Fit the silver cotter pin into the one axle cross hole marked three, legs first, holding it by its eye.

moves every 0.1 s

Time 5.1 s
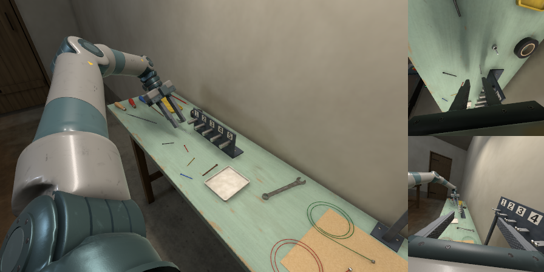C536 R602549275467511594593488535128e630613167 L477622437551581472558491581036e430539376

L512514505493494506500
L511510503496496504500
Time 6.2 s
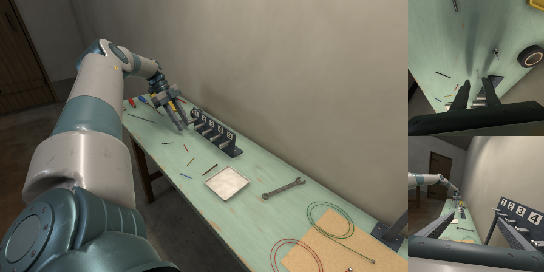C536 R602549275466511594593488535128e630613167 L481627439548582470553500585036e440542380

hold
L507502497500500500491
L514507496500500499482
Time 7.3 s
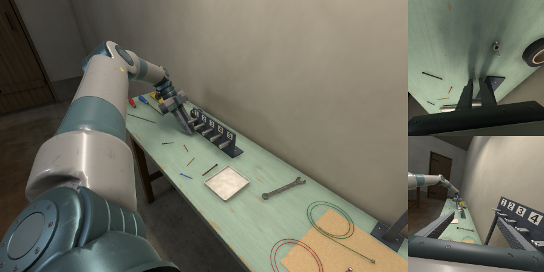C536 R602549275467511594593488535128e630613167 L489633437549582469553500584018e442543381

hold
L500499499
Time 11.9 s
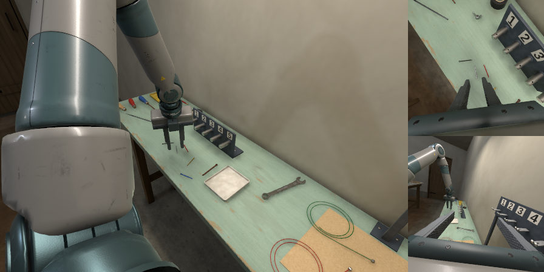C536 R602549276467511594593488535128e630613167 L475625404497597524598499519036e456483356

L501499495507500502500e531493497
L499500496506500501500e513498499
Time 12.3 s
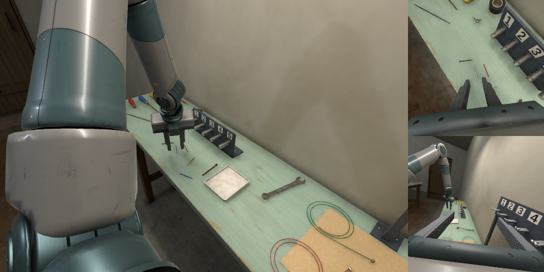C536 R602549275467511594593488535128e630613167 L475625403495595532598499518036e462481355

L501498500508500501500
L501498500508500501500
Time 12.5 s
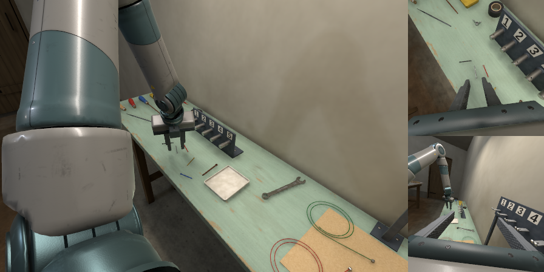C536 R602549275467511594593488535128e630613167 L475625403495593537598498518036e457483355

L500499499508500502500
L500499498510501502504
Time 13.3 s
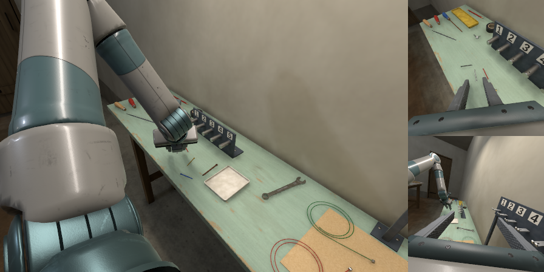C536 R602549276466511594593488535128e630613167 L476625402490579561599500517040e437500364

hold
hold
hold
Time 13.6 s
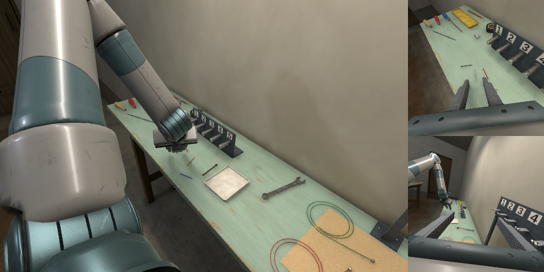C536 R602549276466511594593488535128e630613167 L476625402490579561599500517040e437500364

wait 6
L499499499
hold
L499500499
hold
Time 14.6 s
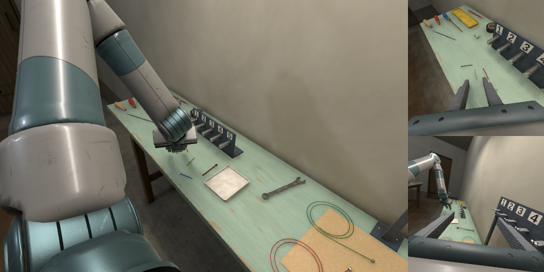C536 R602549275466511594593488535128e630613167 L476625402490579561599500517040e436500364

hold
hold
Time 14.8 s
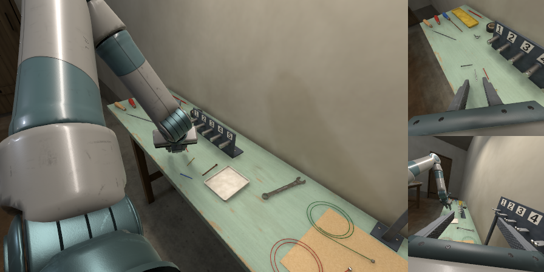C536 R602549275466511594593488535128e630613167 L476625402490579561599500517040e436501364

L499505506501499500488
L498511512501497500477
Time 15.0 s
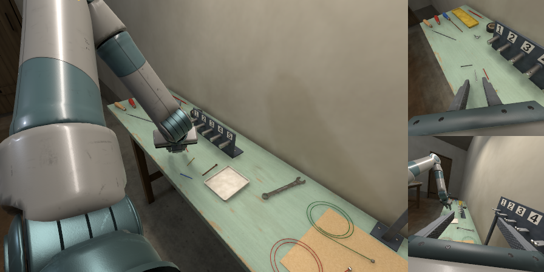C536 R602549276467511594593488535128e630613167 L476626403489578561598500518022e436501365

L497517515500497500500e504518512
L497518513500498500500e504517511
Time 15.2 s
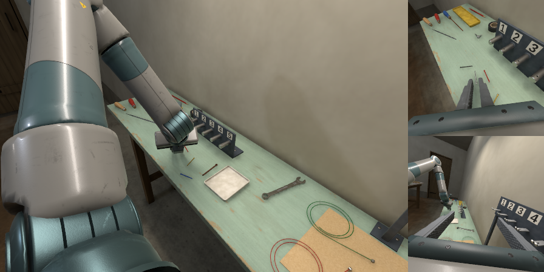C536 R602549275467511594593488535128e630613167 L475630406488579561598500520017e437505367

L497514509500499500500e503514509
L498509504e501511506
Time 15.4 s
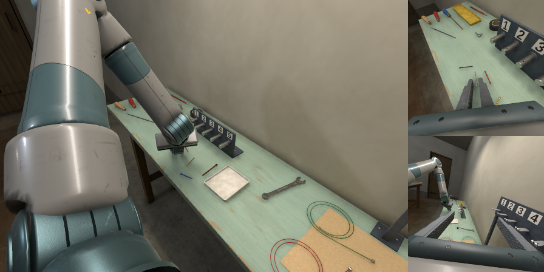C536 R602549275467511594593488535128e630613167 L475632408487579560598500521017e437507368

L500504501e500507504
hold
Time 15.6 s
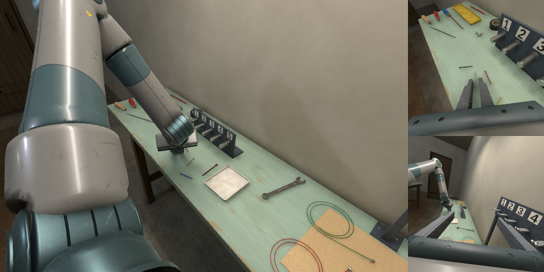C536 R602549276467511594593488535128e630613167 L475633408487578561598500521017e437509369

hold
hold
L500501500500500500483
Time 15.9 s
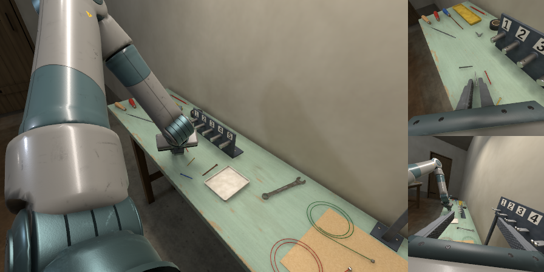C536 R602549276467511594593488535128e630613167 L475633408487578561598500521017e437509369

hold
hold
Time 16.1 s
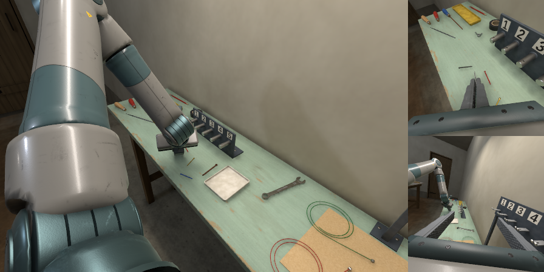C536 R602549276467511594593488535128e630613167 L475633408487578561598500521004e437509369

hold
L499500499
L499496500
L501490501
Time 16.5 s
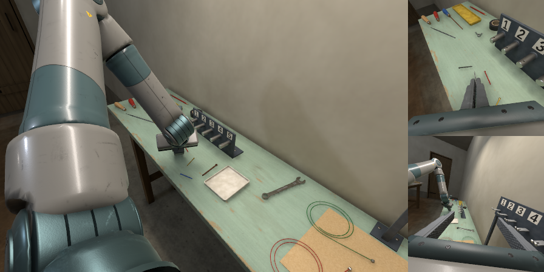C536 R602549276467511594593488535128e630613167 L475633408487578561598500521004e437509369

L504479503e507480491
L508470504e511472487
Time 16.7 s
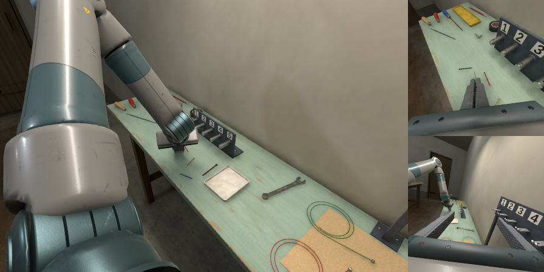C536 R602549275466511594593488535128e631613167 L476630409487578561598500521004e437506367

L508471504e511472487
L505477503e508479489
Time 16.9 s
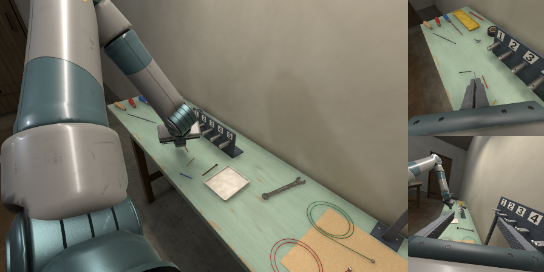C536 R602549276466511594593488535128e630613167 L477624410487578561598500521004e439500365

L502487502
hold
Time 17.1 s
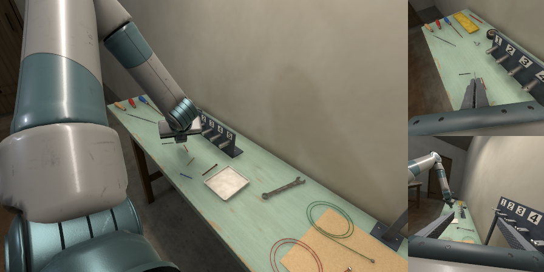C536 R602549275466511594593488535128e630613167 L478621411487578561598500521004e440497363

hold
hold
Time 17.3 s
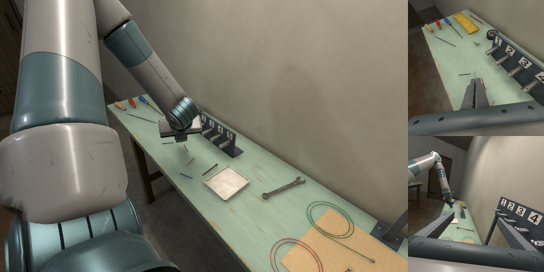C536 R602549275466511594593488535128e631613167 L478621411487578561598500521004e440497363

hold
L501492499500498496500
L504483500500496491500
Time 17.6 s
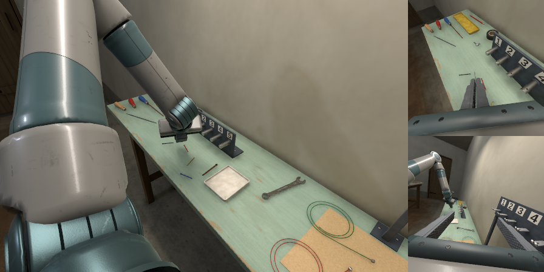C536 R602549275466511594593488535128e630613167 L478621411488579561598499521004e439497362

L509471502499490480500e467487478
L513464503497485471500e454488470
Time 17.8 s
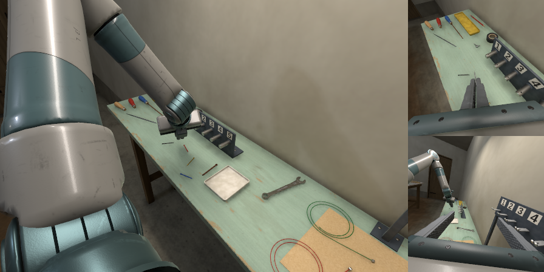C536 R602549275466511594593488535128e630613167 L479616411493580560596489526004e434495359

L516463504495482464500e448495469
L517468503492480462500e448504472
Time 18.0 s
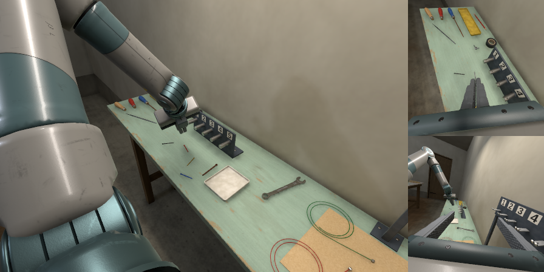C536 R602549275466511594593488535128e630613167 L482610412504582557588470537004e424493353

L517475504490479462500e454511478
L517481504487479462500e461516483
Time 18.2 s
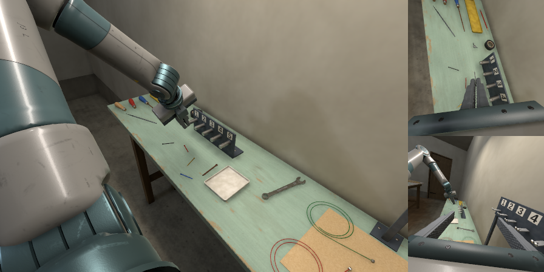C536 R602549276466511594593488535128e631613167 L486605413517583553573453550004e415495348

L517486504485479463500e469516488
L517489503482479464500e476515492
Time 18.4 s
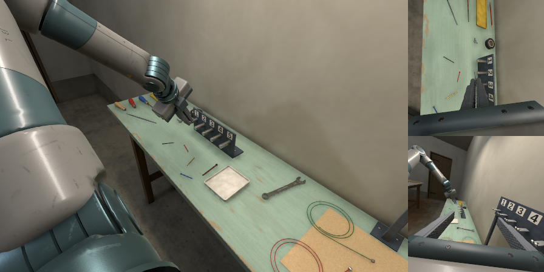C536 R602549276466511594593488535128e631613167 L489602414530582549552444564004e409497346

L516493502480480465500e481517497
L515495503478481467500e476528500
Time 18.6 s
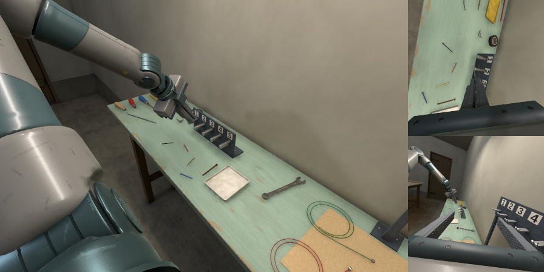C536 R602549276466511594593488535128e631613167 L492601414542580543530444577004e405500345

L514497504477482469500e468547504
L514500503475483470500
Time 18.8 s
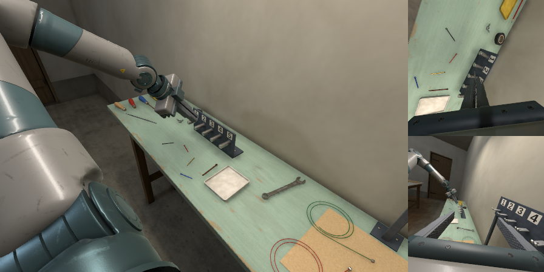C536 R602549276466511594593488535128e630613167 L494601415553577537510451587004e399507345

L514503502473484472500
L514504501473486474500
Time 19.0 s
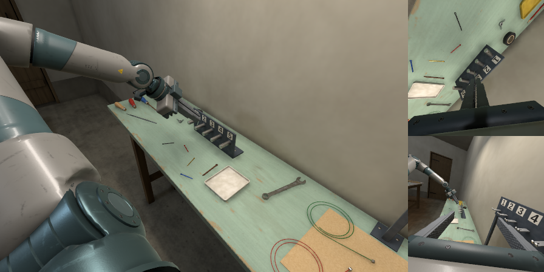C536 R602549276466511594593488535128e631613167 L497601416563572531493466594004e393519346

L512505500476489479500
L510505499480491483500
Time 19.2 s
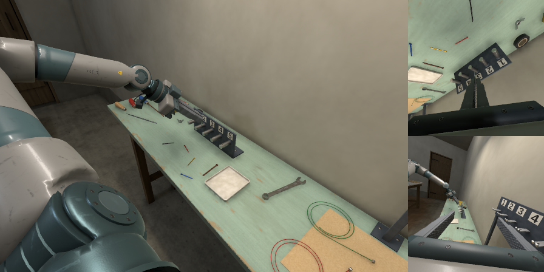C536 R602549276466511594593488535128e631613167 L499602416571566524482484597004e391529347

L506506500487495490500
L503507500493497495500
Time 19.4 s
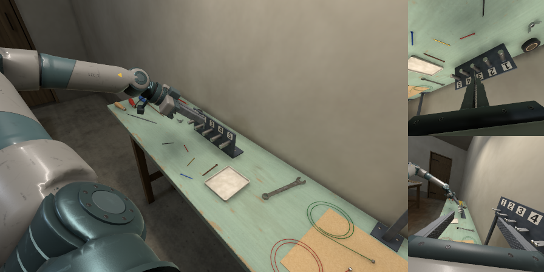C536 R602549276466511594593488535128e631613167 L501604416575563521477495597004e390533348

L501505500
hold
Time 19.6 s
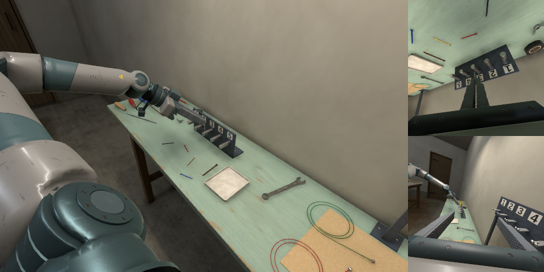C536 R602549276466511594593488535128e631613167 L501605417576562520476498597004e390535349

L500500499
hold
hold
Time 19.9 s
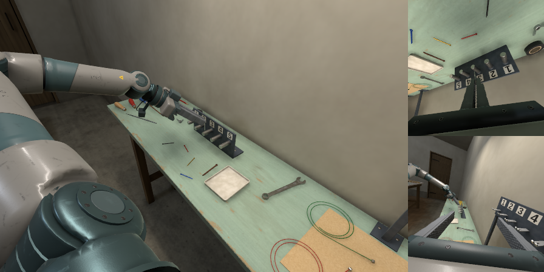C536 R602549276466511594593488535128e631613167 L501605417576562520476498597004e390535349

hold
hold
L500498498
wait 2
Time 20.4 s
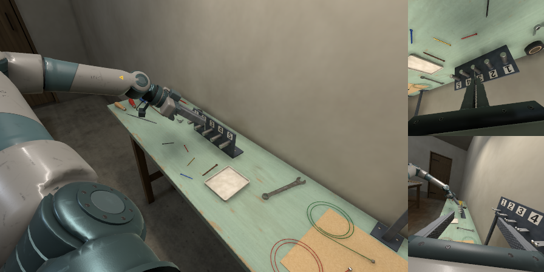C536 R602549276466511594593488535128e631613167 L501605417576562520476498597004e390535349

hold
L500500499
L500501499
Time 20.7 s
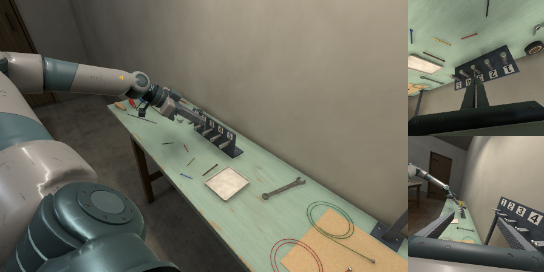C536 R602549276466511594593488535128e631613167 L501606417576562520476498597004e390535349

L500502499
L499502499
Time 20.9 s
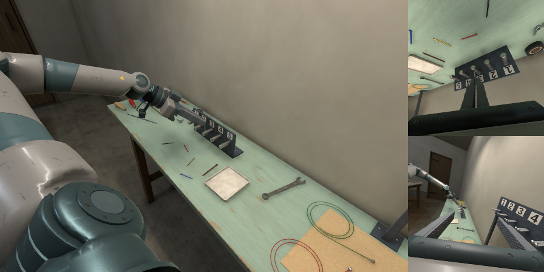C536 R602549276467511594593488535128e631613167 L501606417576562520476498597004e391535349

L499503498
L500503498
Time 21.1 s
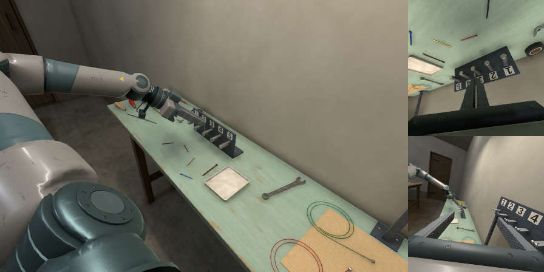C536 R602549276466511594593488535128e631613167 L501607417576562520476498597004e391535349

L500502498
hold
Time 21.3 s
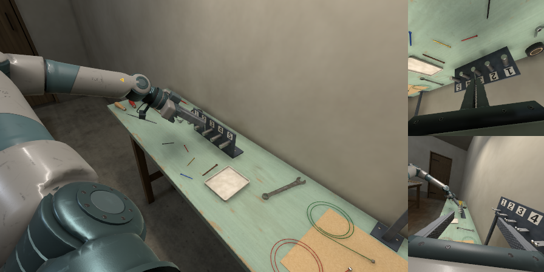C536 R602549276467511594593488535128e631613167 L501608417576562520476498597004e391535349

hold
hold
L500501499
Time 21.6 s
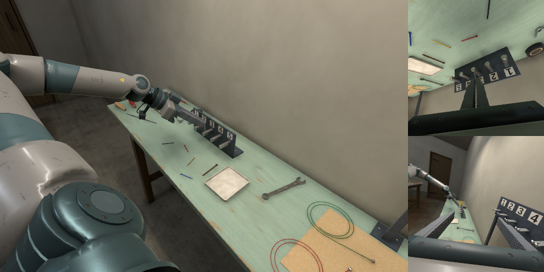C536 R602549276467511594593488535128e631613167 L501608417576562520476498597004e391535349

L500504499500501501500
L500506498498501506500
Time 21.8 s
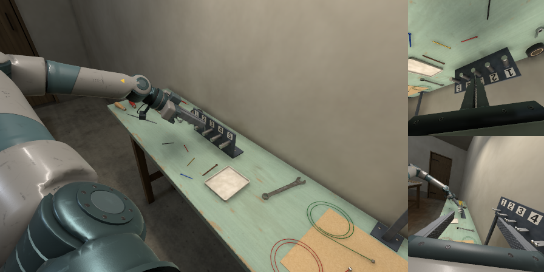C536 R602549276467511594593488535128e631613167 L501609417575563520476498597004e391536350

L500506498497500513500e514489511
L499505498495500519500e520484515
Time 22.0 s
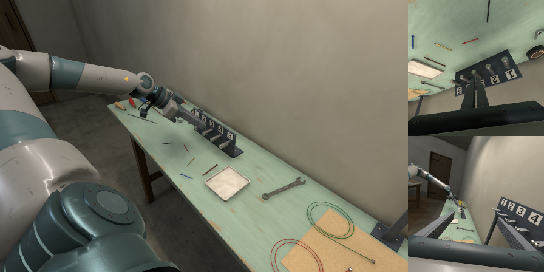C536 R602549276467511594593488535128e631613167 L501610416569570518477498597004e393534351

L499502498495500522500
L499502498494500522500
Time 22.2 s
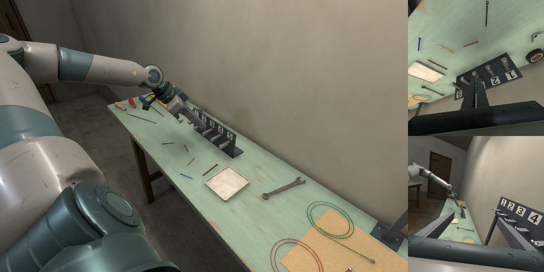C536 R602549276467511594593488535128e631613167 L501610416558580515477498597004e397531355

L499501498494500522500
L499501498495500519500
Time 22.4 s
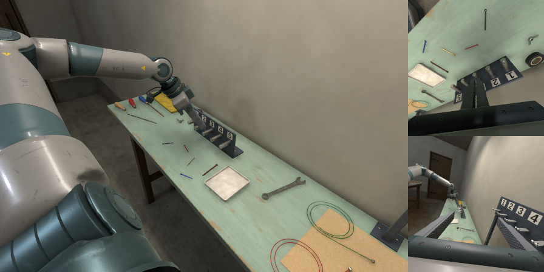C536 R602549276467511594593488535128e631613167 L501611416547588512477498597004e401531358

L500500498496500517500e517530521
L500500498496500514500
